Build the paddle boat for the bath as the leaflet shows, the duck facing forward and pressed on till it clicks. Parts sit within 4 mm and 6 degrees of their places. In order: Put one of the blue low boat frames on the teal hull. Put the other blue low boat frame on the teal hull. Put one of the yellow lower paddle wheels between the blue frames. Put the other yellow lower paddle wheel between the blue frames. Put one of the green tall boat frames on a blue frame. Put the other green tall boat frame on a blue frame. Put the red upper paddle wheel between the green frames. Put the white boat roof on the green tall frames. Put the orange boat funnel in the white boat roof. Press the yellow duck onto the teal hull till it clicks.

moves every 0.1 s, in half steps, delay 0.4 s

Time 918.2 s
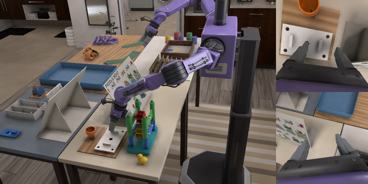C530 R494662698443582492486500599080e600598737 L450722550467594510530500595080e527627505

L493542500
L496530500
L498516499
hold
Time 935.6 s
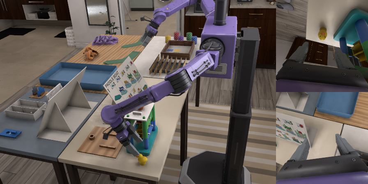C530 R494662698443582492486500599080e600598737 L484718496553584491517500599080e531635501

hold
L504524498500500500470
L509546496
L516570493500502500500
L517576494
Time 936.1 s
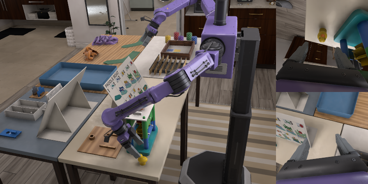C530 R494662698443582492486500599080e600598737 L485720496554584492516500599080e529636502

L516566496
L513548498499500502500
L507526500
hold
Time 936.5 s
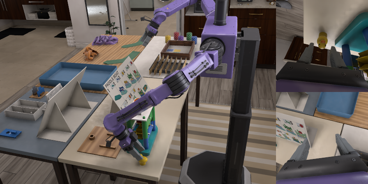C530 R495662698443582492486500599080e600598737 L487728495554584491516500599050e528639504

hold
L498502499500500500460
L498502499500500500460
L500502500500500500465
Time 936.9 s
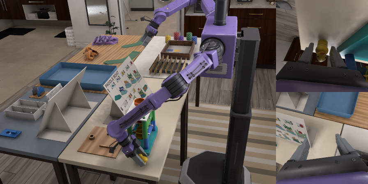C530 R494662698443582492486500599080e600598737 L489736495554584491516500599050e527643505

hold
L500502500
hold
hold
hold
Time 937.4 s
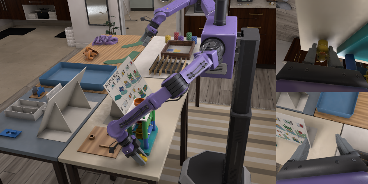C530 R494662698443582492486500599080e600598737 L489736494554584491516500599034e527643505

L498484499
L497460498500502500500
L486426492500508500500
L476400486500514500500
L472378484501522498500
L475366483499526497500
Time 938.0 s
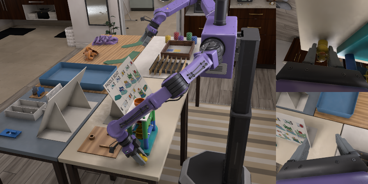C530 R494662698443582492486500599080e600598737 L489735494554584491516500599034e528642505

L484360488499528497500
L489358491499530497500
L494358499499534497500e533470479
L494358510499536497500
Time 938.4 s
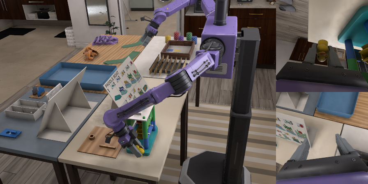C530 R494662698443582492486500599080e600598737 L485718492552584487524500597034e531635501

L489368535499538497500
L481382561499538497500e494430515
L475410592499540497500e477414533
L472436613498542499500e467410546
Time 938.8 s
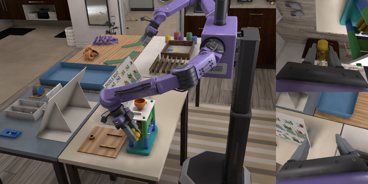C530 R494662698443582492486500599080e600598737 L483692491549584477542500591034e538628496

L474468630498542499500e461430552
L477488637500542500500
L490502642503544499500
L504504641503544499500
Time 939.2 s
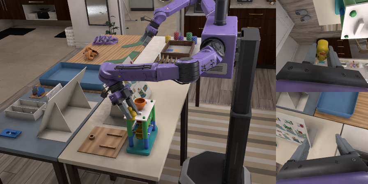C530 R495662698443582492486500599080e600598737 L480670500542584466563500577034e538618497

L526504639503544499500
L545502634503544499500
L563504628503544499500
L575510619502542501500
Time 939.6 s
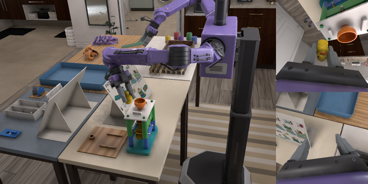C530 R494662698443582492486500599080e600598737 L476666524532583454582501558034e530609507

L580528613503540499500
L576550604503540499500e465516537
L560584580503540499500e459540536
L540614555503538499500
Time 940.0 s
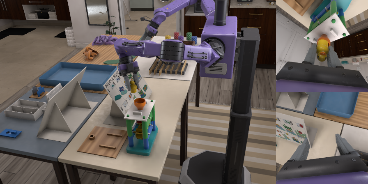C530 R494662698443582492486500599080e600598737 L483666549518583448595500532034e525606514

L518636529503534499500
L504646509503532499500
L496648491503530499500
L491644479503530499500
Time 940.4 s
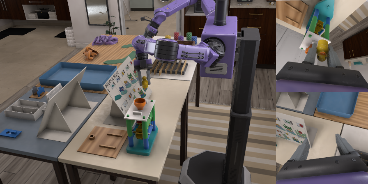C530 R495662698443582492486500599080e600598737 L497673568504583445600500507034e519608520

L490630473502526501500
L489614475502520501500e500552488
L493588484503514502500
L496562491502508501500
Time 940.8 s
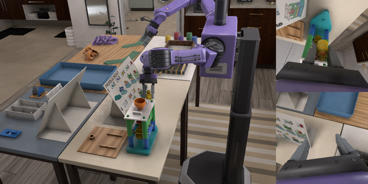C530 R494662698443582492486500599080e600598737 L498698570493583445599499486034e513620525

L499534497
L498516499
hold
hold
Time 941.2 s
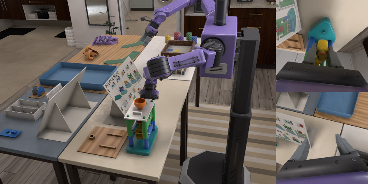C530 R494662698443582492486500599080e600598737 L497719566486583447596499473034e512630524

hold
L500504500
L501508498
L502512497
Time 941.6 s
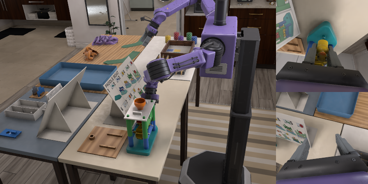C530 R494662698443582492486500599080e600598737 L496723566485584447596500472034e512632525

L500516496
L499516497
L500516500
L500514500
L500512500
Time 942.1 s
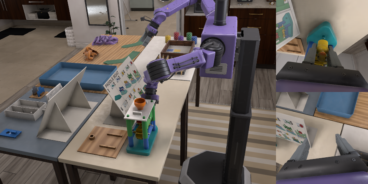C530 R494662698443582492486500599080e600598737 L496724565485584447596500472034e512633525

L500512500
L500512500
L500512500
L500512500
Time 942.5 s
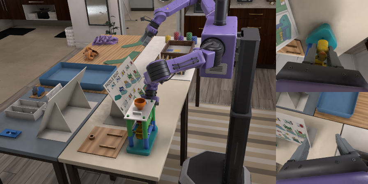C530 R494662698443582492486500599080e600598737 L496726565485584447596500472034e512634525

L500512500
L500512500
hold
hold
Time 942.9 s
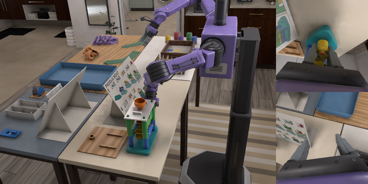C530 R494662698443582492486500599080e600598737 L496728565485584447596500472034e511635526

hold
hold
L500506500
L500508500
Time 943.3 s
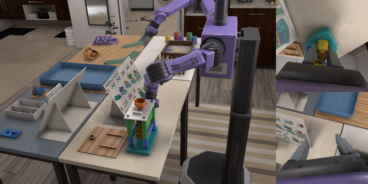C530 R494662698443582492486500599080e600598737 L496730565485584447596500472034e511636526

L500510500
L500512500501500498500
L500512500
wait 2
L500506500
L500502500500500500514
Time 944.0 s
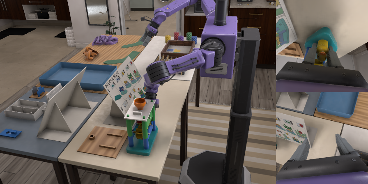C530 R495662698443582492486500599080e600598737 L496730565484584447596500472034e511636527

hold
L500500500
hold
hold
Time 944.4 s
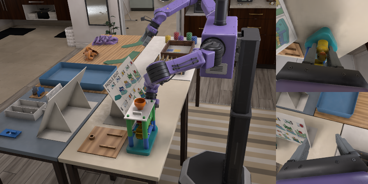C530 R495662698443582492486500599080e600598737 L496730565484584447596500472034e511636527

hold
hold
L501490503
L502474508
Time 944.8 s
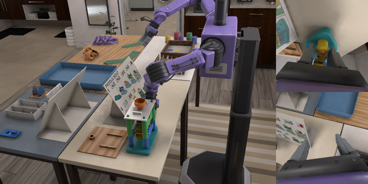C530 R495662698443582492486500599080e600598737 L496730565484583447596500472048e511636527

L505448515
L512428523500500500532
L530412524
L550408522
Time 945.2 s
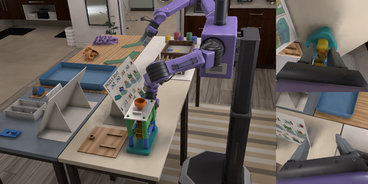C530 R494662698443582492486500599080e600598737 L496729565484584447596500472048e511636526

L556418516e510458487
L550432513
L534452508
L519468506
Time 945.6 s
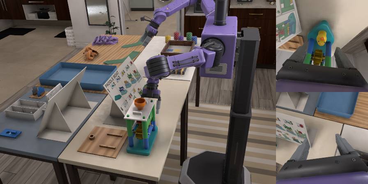C530 R494662698443582492486500599080e600598737 L500715569484584448596501472080e511629526

L509484505
hold
hold
hold
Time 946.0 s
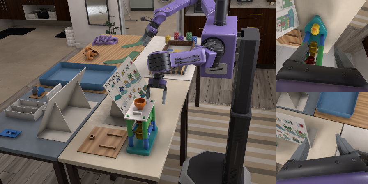C530 R495662698443582492486500599080e600598737 L508703571484584448596501472080e513623524

hold
hold
hold
hold
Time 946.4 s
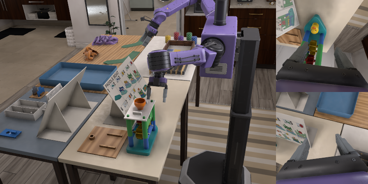C530 R494662698443582492486500599080e600598737 L509701572484584447596500472080e513621525

hold
hold
hold
hold
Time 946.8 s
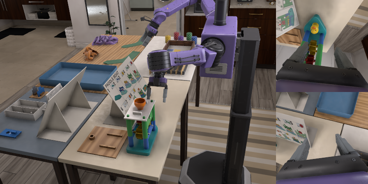C530 R494662698443582492486500599080e600598737 L509701572484584447596500472080e513621525

hold
hold
hold
hold
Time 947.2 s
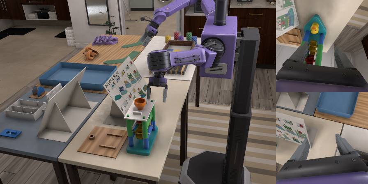C530 R494662698443582492486500599080e600598737 L509701572484584447596500472080e513621525

done
